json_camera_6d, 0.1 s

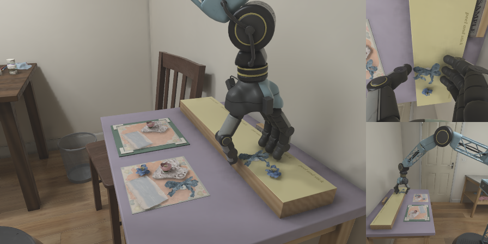R 161 65 616, 11 88 45, 95 -23 22, 75, tips 0 -50 176, 30 48 178, 0 48 178, -30 47 178. Base. Camera 373, 1 -91 -42
{"arm": {"position": [0.161, 0.065, 0.616], "rotation": [-0.301, -0.406, 0.863, 0.947, -0.235, 0.220], "gripper": 0.075, "thumb": [0.000, -0.050, 0.176], "index": [0.030, 0.048, 0.178], "middle": [0.000, 0.048, 0.178], "ring": [-0.030, 0.047, 0.178]}, "base": [0.000, 0.000, 0.000]}

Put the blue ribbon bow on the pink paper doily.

{"arm": {"position": [0.161, 0.069, 0.617], "rotation": [-0.300, -0.406, 0.863, 0.947, -0.236, 0.219], "gripper": 0.074, "thumb": [0.000, -0.050, 0.176], "index": [0.030, 0.047, 0.178], "middle": [0.000, 0.047, 0.178], "ring": [-0.030, 0.047, 0.178]}, "base": [0.000, 0.000, 0.000]}
